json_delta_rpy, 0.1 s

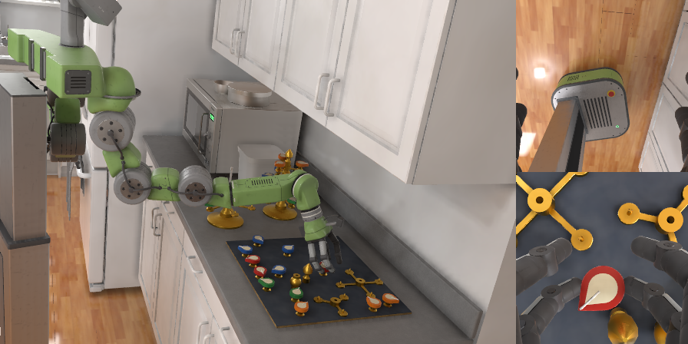R 621 -561 78, 24 -44 -86, -87 -49 0, 46, tips 18 -31 147, 18 31 147, -18 24 146, -18 -24 146. L 164 531 36, 0 0 -100, 98 -21 0, 126, tips 18 74 147, 18 -74 147, -18 -74 147, -18 74 147. Base. Camera -496 -1610 893, 57 74 -35, 81 -57 13

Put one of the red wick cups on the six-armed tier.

{"right": {"position": {"x": -2.3, "y": 24.3, "z": 6.9}, "rotation": {"roll": 0.0, "pitch": 0.0, "yaw": 3.4}}}
